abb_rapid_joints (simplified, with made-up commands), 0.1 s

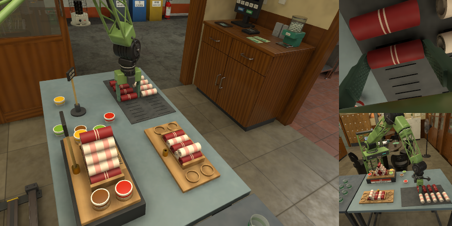R joints -12 58 93 0 29 -50, 914 188 21, 0 0 -100, 89 -45 0, 86. Torso joints 736. Base. Camera 255 -402 595, 70 38 -60, 53 -84 9
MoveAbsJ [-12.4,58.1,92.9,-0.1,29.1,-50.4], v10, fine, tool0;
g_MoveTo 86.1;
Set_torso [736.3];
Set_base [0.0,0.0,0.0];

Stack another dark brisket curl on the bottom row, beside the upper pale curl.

g_MoveTo 76.3;
Set_base [0.1,0.1,0.0];
